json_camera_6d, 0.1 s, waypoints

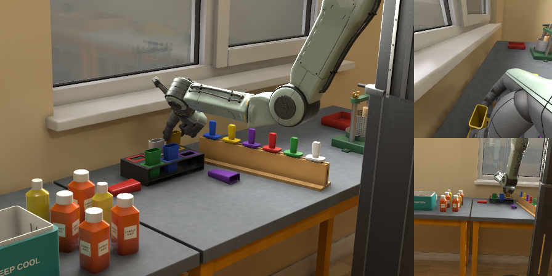R -96 -13 2088, -44 63 64, 70 -20 68, 27, tips 19 24 149, 20 85 150, 8 54 76, -13 51 67. Base. Camera 702, 3 -96 -29
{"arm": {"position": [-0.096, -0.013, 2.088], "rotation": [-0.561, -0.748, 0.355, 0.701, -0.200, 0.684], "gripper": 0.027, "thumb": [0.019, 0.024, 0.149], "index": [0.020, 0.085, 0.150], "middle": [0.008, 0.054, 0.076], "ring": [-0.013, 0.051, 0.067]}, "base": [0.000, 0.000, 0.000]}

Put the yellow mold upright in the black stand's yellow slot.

{"arm": {"position": [-0.096, -0.010, 2.088], "rotation": [-0.560, -0.748, 0.356, 0.701, -0.199, 0.685], "gripper": 0.012, "thumb": [0.019, 0.031, 0.148], "index": [0.021, 0.078, 0.149], "middle": [0.008, 0.053, 0.077], "ring": [-0.013, 0.050, 0.069]}, "base": [0.000, 0.000, 0.000]}
